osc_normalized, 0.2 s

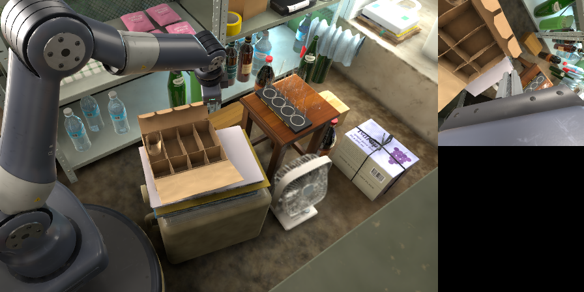R 601 47 622, 27 18 -95, 53 80 30, 6. Base. Camera 149 -454 1298, 42 43 -80, 75 -65 5

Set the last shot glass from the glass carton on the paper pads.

[-0.235, 0.081, -0.071, -0.183, 0.024, 0.547, 0.86, 0.000, 0.000, 0.000]
